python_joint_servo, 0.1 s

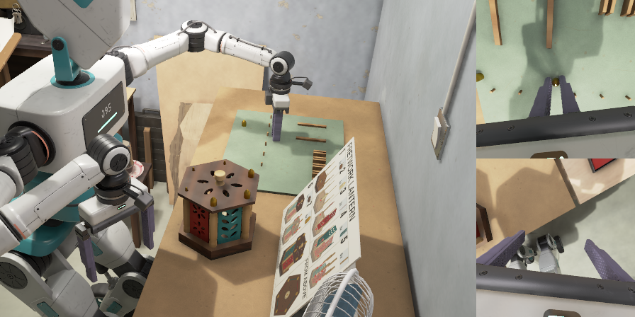R joints 99 74 -74 129 -72 107 -91, 319 -299 148, 0 0 -100, -50 -87 0, 128. L joints 101 66 -107 78 96 -84 30, 488 480 24, 0 0 -100, 33 -95 0, 18. Torso joints 267. Base. Camera 735 -1008 948, -20 80 -56, 96 27 4
right.servo_j([1.731, 1.285, -1.300, 2.257, -1.258, 1.864, -1.595])
right.gripper.move(0.128)
left.servo_j([1.759, 1.157, -1.865, 1.368, 1.667, -1.466, 0.527])
left.gripper.move(0.018)
torso.move(0.267)
base.move(0.000, 0.000, 0.000)

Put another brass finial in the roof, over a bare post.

left.gripper.move(0.000)
